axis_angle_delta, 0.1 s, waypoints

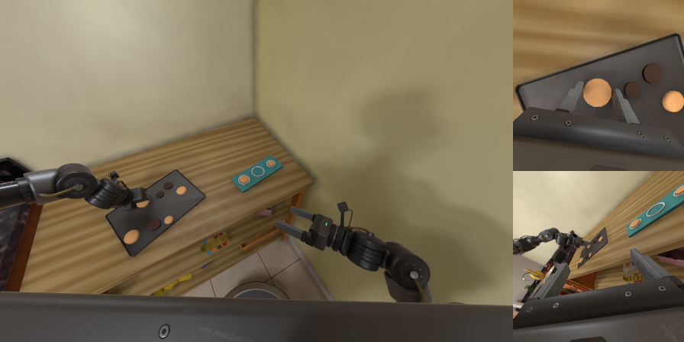R 353 -90 156, 48 86 -17, 66 -48 -57, 110. L 473 485 25, 40 14 -90, 33 -94 0, 53. Base. Camera 127 2 649, 64 1 -77, 2 -100 0

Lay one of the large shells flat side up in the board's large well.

right position: 0.0 -0.1 0.0; rotation: 0.19 -0.98 0.02 0.1
left position: 0.0 0.1 0.0; gripper: 5.0
base: 0.0 0.0 0.0
